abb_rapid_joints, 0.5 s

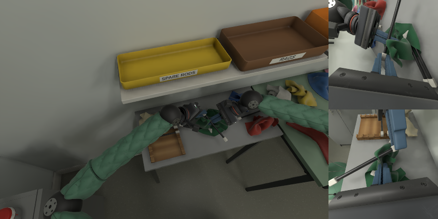R joints 74 51 -75 113 109 -54 -50, 716 -68 52, 0 76 -66, 98 14 15, 2. L joints 71 42 -69 113 91 -46 -105, 746 -33 103, 18 -82 -54, -10 53 -84, 11. Torso joints 453. Base. Camera 417 211 748, 52 -9 -85, -21 -98 -3
T_ROB_R: MoveAbsJ [74.2,50.7,-75.4,112.6,109.0,-54.1,-49.8], vmax, fine, tool0;
T_ROB_R: g_MoveTo 2.3;
T_ROB_L: MoveAbsJ [71.4,41.6,-69.1,112.9,91.0,-46.4,-104.5], vmax, fine, tool0;
T_ROB_L: g_MoveTo 11.0;
Set_torso [452.5];
Set_base [0.0,0.0,0.0];

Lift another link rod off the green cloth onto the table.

T_ROB_R: MoveAbsJ [74.4,50.5,-75.9,112.6,108.1,-54.3,-49.2], vmax, fine, tool0;
T_ROB_L: MoveAbsJ [71.5,41.6,-68.5,112.9,92.4,-46.5,-104.2], vmax, fine, tool0;
T_ROB_L: g_MoveTo 5.0;
Set_base [-0.1,0.0,0.0];
